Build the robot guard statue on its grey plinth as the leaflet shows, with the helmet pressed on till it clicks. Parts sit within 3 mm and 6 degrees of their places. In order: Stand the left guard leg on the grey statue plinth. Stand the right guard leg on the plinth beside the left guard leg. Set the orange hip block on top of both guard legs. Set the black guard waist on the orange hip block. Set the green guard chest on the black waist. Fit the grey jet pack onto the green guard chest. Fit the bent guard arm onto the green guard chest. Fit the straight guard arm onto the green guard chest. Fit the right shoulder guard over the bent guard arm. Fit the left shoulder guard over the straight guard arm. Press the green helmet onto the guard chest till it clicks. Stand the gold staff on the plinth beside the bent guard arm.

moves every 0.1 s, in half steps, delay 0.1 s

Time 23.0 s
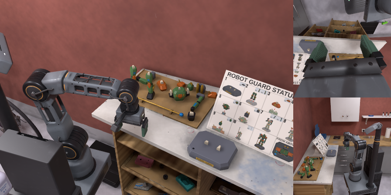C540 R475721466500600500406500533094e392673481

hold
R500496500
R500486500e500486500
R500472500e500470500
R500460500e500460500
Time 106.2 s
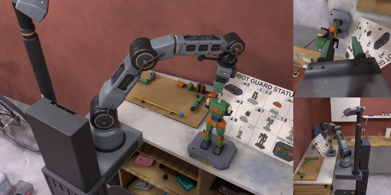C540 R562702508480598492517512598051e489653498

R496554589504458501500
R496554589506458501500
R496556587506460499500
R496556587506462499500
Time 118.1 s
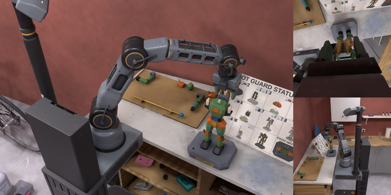C540 R571702498510598514583500444059e482648490

R496456497
R498462500500496500500
R495478503498492500500
R494490507496486499500
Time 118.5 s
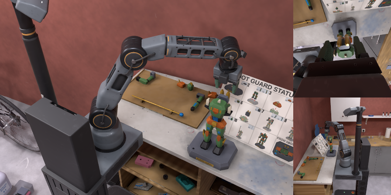C540 R570695498510599514585499447059e481648490

R492496509494480499500
R487500514492472498500
R484504517490464498500
R482506519488460498500
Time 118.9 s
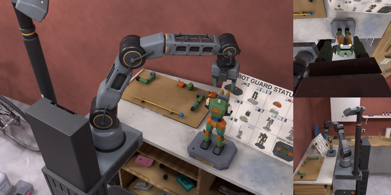C540 R568695501508599510594495466059e479647492

R481506521488460500500
R481508521488458500500
R481508523488454500500
R479510522485450501500
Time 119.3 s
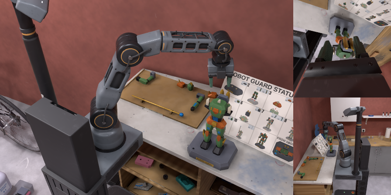C540 R563696505507600503600493498059e476646494

R479510524485448503500
R476512526485446505500
R474512527485446505478
R471514531487444505500
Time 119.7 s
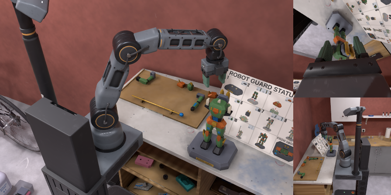C540 R558699511505600494592498539059e474645496

R468516534487444505500
R466516536487446505500
R463518539488444508500
R460520543488444510500
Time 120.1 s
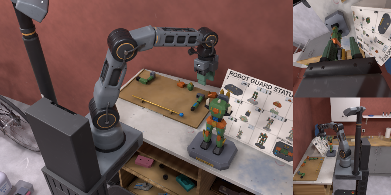C540 R551703519505599486567507574037e470644499

R460522545488446510500
R457524548488446508500
R455524550488444508500
R454526554488444510500
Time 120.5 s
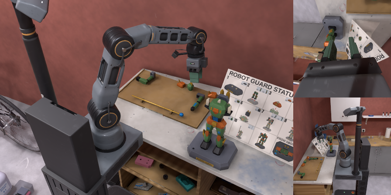C540 R542708529506597478531519593037e466643501

R454526556488444510500
R453528558488446510500
R453530560488446510500
R452532564488444510500
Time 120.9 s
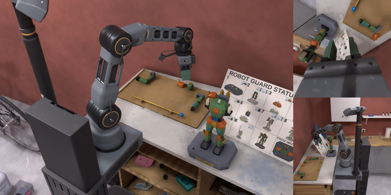C540 R532714542509596472488529595037e464643505

R449532567488444510500
R447534569488444508500
R447536571488446508500
R448536575486446509500
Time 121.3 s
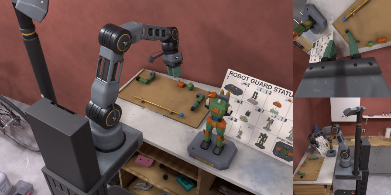C540 R521722557516593468449536578037e463644512

R447536579486446509500
R445538578486446509500
R445536576484446507500
R447536577482446507500
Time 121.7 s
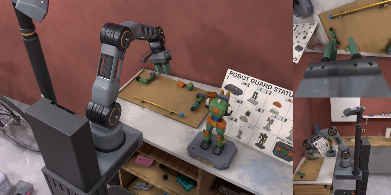C540 R509730574524590465420539545037e462649524

R447538579480446508500
R447538579478448508500
R447538579478448506500
R449536577476448505500
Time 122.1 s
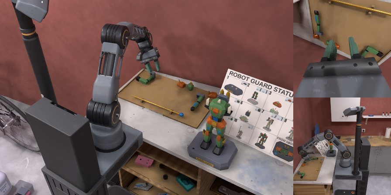C540 R497738592534586462408538503037e459658539

R450536575473450505500
R452536574471452502500
R453534568469452502500
R455530560467454503500
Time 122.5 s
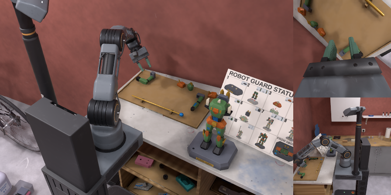C540 R487745608547578459413531461037e453671553

R458530557463456502500
R459530551461460500500
R462530545463466501500
R466530538467472501500
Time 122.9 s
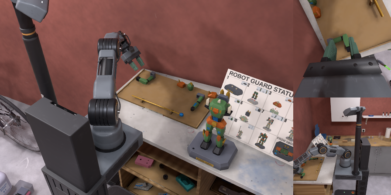C540 R477751620559566453429514430037e447690564

R474530527473480501500
R485526513482488500500
R495520503492494500500
R500510500498498500500
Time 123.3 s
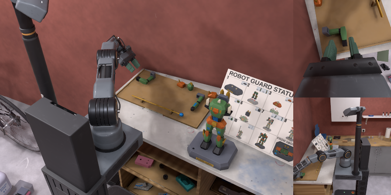C540 R473757624563560451437502422037e444704567

hold
hold
R500500500500500500500
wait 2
R503506496496500499500
